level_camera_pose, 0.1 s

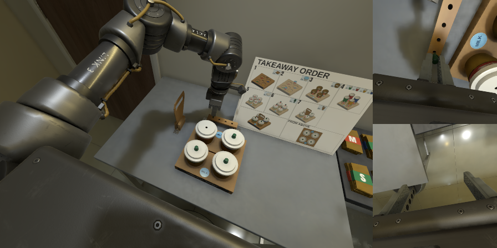R 578 320 -5, 0 100 0, 92 0 -39, 110. L 125 504 452, 0 100 0, -32 0 -95, 12. Base. Head 23 53. Camera 1380, 0 80 61, 100 0 0
R644580249500600500592500461110 L531626363500600500468500405012 B500500500 E500500

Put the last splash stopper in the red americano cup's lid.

L530615360500600500469500405009
